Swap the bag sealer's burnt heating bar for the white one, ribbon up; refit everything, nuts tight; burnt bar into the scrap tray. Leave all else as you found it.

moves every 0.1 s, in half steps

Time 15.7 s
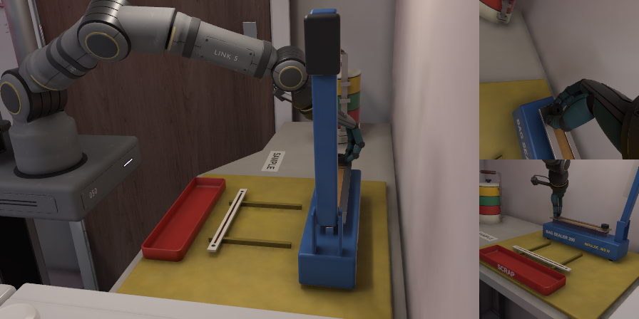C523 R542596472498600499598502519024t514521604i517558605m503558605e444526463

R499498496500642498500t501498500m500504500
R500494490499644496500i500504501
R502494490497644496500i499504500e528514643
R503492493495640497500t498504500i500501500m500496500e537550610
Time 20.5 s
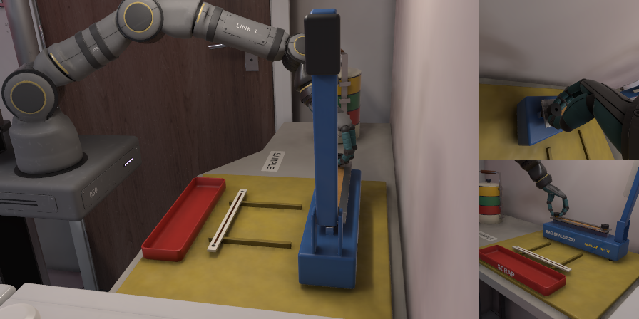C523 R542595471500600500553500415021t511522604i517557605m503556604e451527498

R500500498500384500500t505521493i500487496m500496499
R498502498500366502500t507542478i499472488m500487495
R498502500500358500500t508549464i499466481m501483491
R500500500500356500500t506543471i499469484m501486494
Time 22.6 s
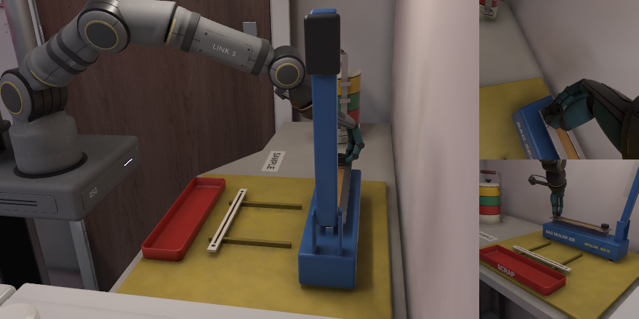C523 R542596472498600500600502508024t513521605i518558605m504558605e443521469

R499494494500644498500m500503500
R503492493497644496500m500502500
R503492495495640497500t499507499i500497500m500499500
R504492499493632497500t501526492i500485496m500492498
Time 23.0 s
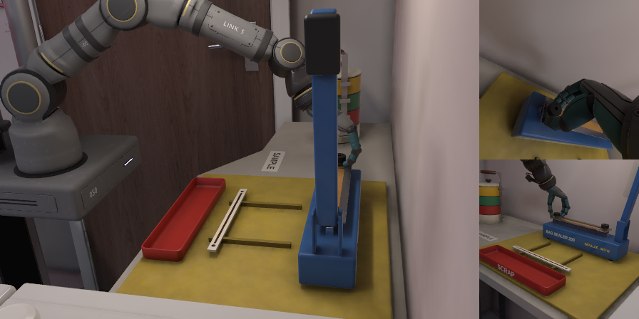C523 R542596471499600502579502439030t514519605i518561605m504561605e448521492

R500494502496584499500t505543478i499472489m500484494
R500496502498504498500t509551462i499466481m500480491
R501498496498430500500t510546467i497470484m500487494
R499498496498384502500t511543471i495473486m501486494
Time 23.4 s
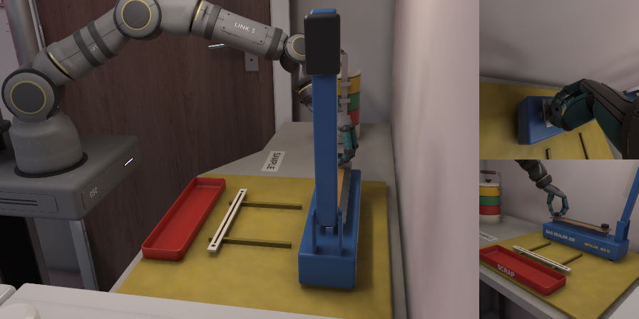C523 R542595472500600501558500419015t508526603i520554604m502554603e450524496

R497500494498366502500t512539477i497476489m501488496
R497500496500358502500t511534483i497480492m501491497
R500502498500356500500t509527488i498483494m501493498
R502500500500356498500t505520493i500487496m501496499
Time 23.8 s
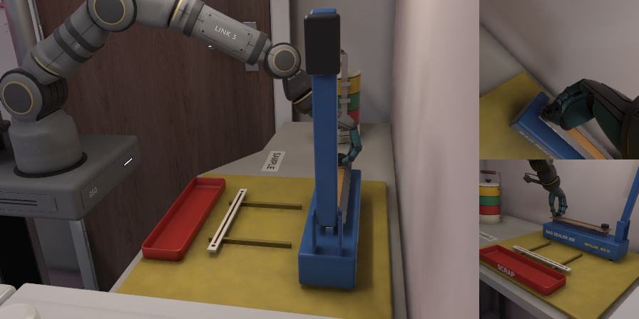C523 R542595471498600500599502484017t514526604i517557605m503554604e444518477

R502496500502360498500t501512497i500492498m501499500
R502496500504366497500t500508498i499494498m501500500
R502496500506414497500t500505499i499497499
R500498498504492497500t501502499i501500500m500499499
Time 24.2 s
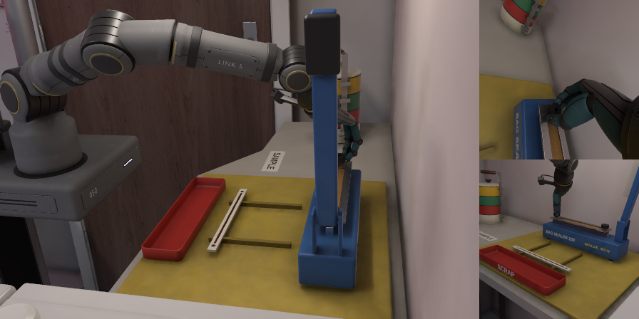C523 R542595471499600499584501554020t514523605i517556605m503555604e445534459

R498500502502566500500t501501499i501501500m499500499
R496502503500612500500t501501499i500502500m499501500
R498502500500634500500t501500499i500503500m500502500
R499498496500640498500t501499499i500504500m500503500
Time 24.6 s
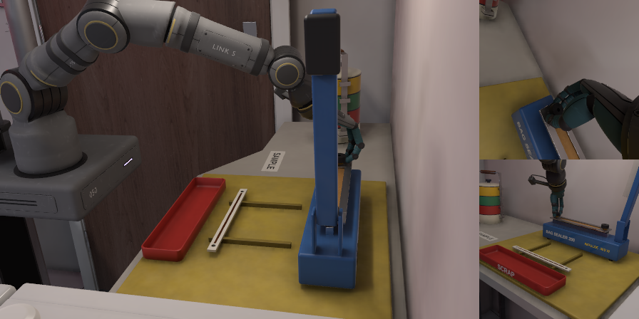C523 R542596472498600500600502508022t514523604i518558605m502557604e443521469

R501492494500644498500t500494500i500506500m501505500e519476661
R501490494497644496500t499495501i500507501m501506501
R503490495495640497500t498500501i500502501m501503501
R504492499493632497500t500515497i499490499m500495500
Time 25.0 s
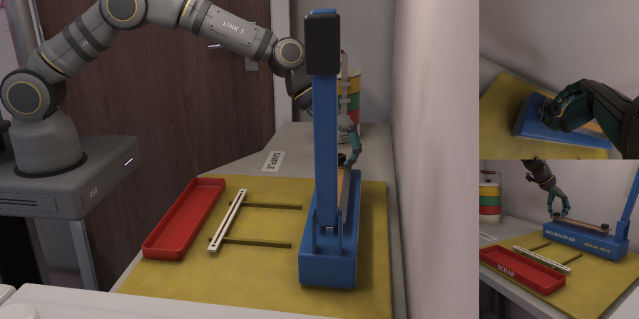C523 R542595471499600502573502432033t514518604i518564605m504563605e448521492

R500496502496584499500t499502500i500498500m500499500
R501498504498506500500t500499500i500495500m500496500
R500500500498432500500i500497501m500496501
R498502500500386502500t503523493i499485496m500493498
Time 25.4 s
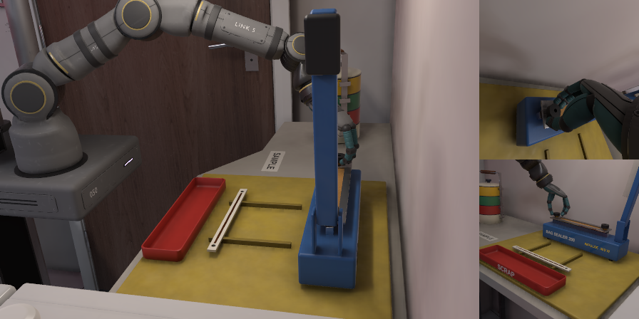C523 R542595471500600501552500414027t512520604i518559605m503559605e450524496

R496504501500366502500t506543478i499473488m500486494
R498502500500358500500t507547470i499469483m501485492
R500500500500356500500t506540476i499470485m501488495
R502498502502356498500t506538479
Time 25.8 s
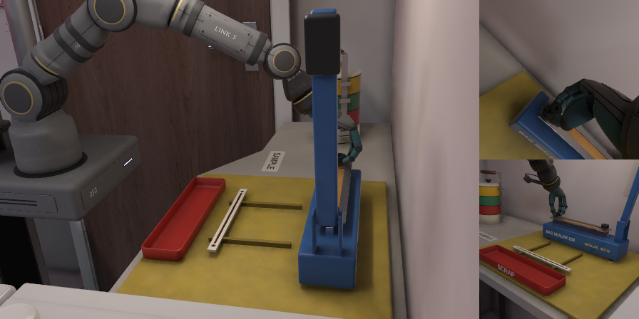C523 R542595471498600499599502484017t512526603i518557605m504554604e444518477

R502496502504360497500t505534482i499475489m500489496
R502494498506368497500t506529486i498480492m500492497
Rt504516495i499490497m500496499
R502496498504494497500t501501500i501500500m501500500
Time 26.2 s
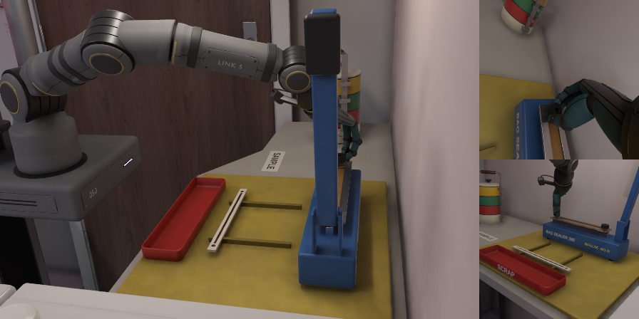C523 R542595471499600499584501555017t512525604i519555605m503554604e445534459

R500498500502568500500t499500500i501501500m501501500
R498500502500614500500t499500499i500502500m500502500
R498502500500634500500t500500499i500502500m500503500
R497500496500642498500t501499499i500503500m500503500
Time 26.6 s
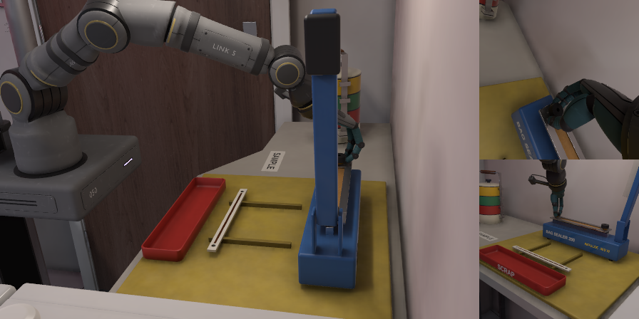C523 R542596472498600499600502508022t510523604i519557605m504558604e443521469

R501492494499644496500t502495500i499505500m500505500e518476659
R503490491497644496500i499506500m500505500
R503490495497640496500t502498501i498501500m500501500
R504492499495634497500t502515497i499489498m500495499
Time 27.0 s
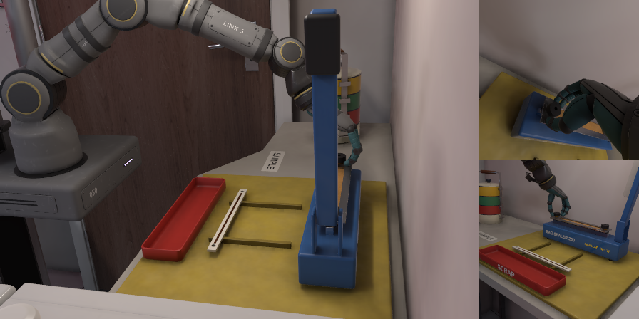C523 R542595471499600502573502432031t512519604i518562605m504563605e448521492

R500496502496584499500t505535487i499475493m500487497
R500498502496506501500t501498501i500499501m500498501
R500500498498432500500m500498501
R500500498500386500500t504516495i499490497m500499500
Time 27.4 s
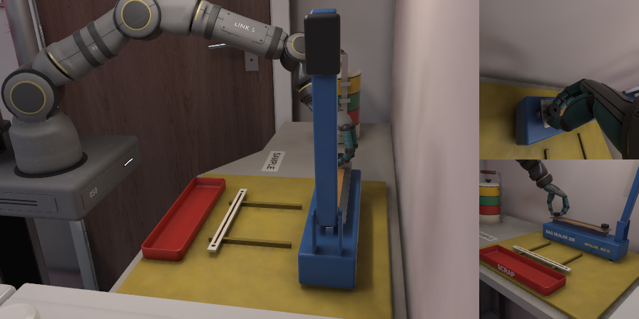C523 R542594471500600500558500418024t511520604i518557605m504556605e450524496

R498504500500366502500t506538482i499476490m500490496
R498502502500358500500t507547471i499469484m500486494
R500500502500356500500t506540476i497472486m500489495
R503498504502356498500t509535481i493475488m500489496
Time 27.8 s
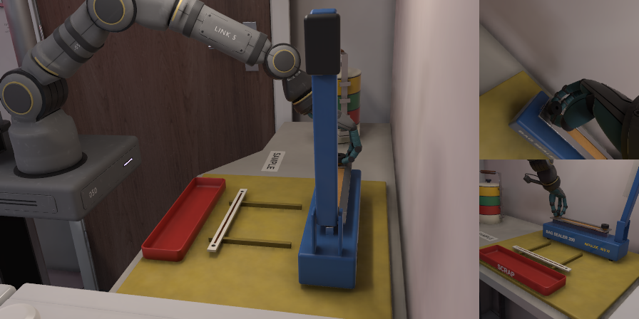C523 R542595471498600499599502484014t507528602i521555605m503554604e444518477

R502494500504360497500t511528487i496478491m501491497
R504494497506368497500t511522491i498482494m501494498
R502494498506396497500t510516495i499487496m501497499
R500496500504436497500t506512497i500490498m501499500
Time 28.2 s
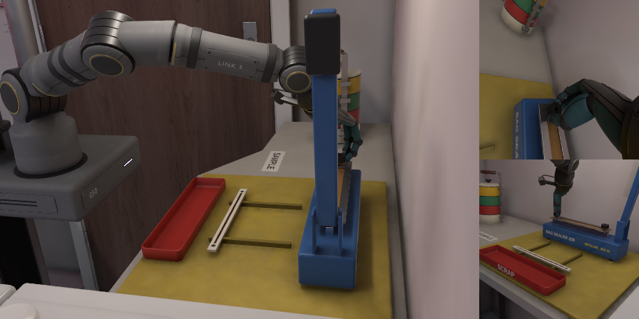C523 R542595471499600499586501551017t512525604i517556605m503553604e445534458

Rt502509498i500492498m501501501
Rt499507499i500493499m501502501
Rt499505499i500494499
Rt499504499i500495499m500502500
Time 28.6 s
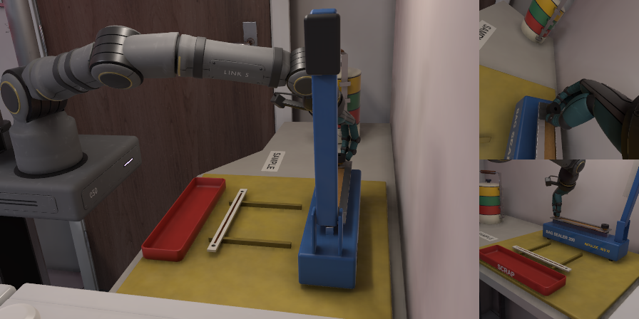C523 R542595471501600499575500566020t514523605i518557606m503555605e447538459

R498498500502506502500t500503499i500497499
R498498502500538502500t500501500i500499500m500499500
R498500502500574502500t501500500i500501500m500499500
R496502503498610502500t501500500i500502500m500501500
